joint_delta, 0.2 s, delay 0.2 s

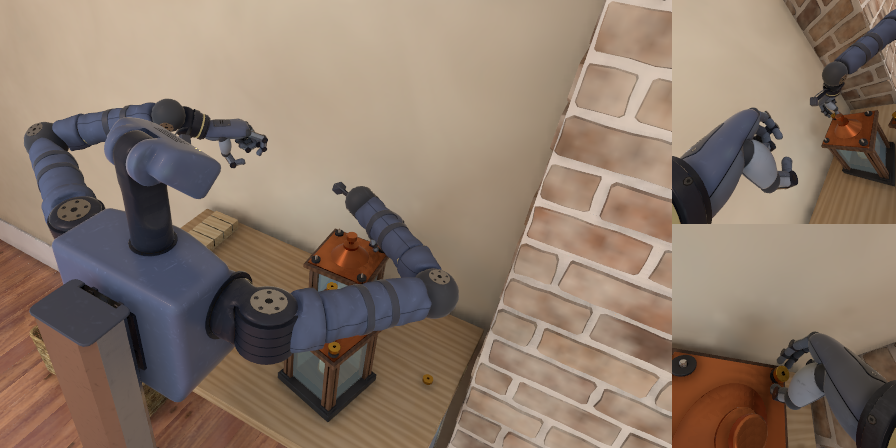R joints 84 41 -85 100 46 -84 80, 620 -197 1073, 5 -2 -100, 94 -34 5, 33, tips 16 23 124, 24 71 126, 6 71 125, -10 41 65, -22 40 58. L joints 98 66 -73 128 83 -46 27, 480 116 1282, 33 -34 -88, -62 63 -47, 18, tips 17 -24 106, 17 -70 108, 6 -44 74, -10 -40 66, -21 -39 60. Torso joints 780. Base. Camera -450 -606 1994, 71 36 -61, 51 -86 7

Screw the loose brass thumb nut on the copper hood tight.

R491596512477701787010501t500500500i500500500m500501501r500499501l500500500 L499501499500499501500499t500501500i500500500m500500500r500500500l501500499 B500500500
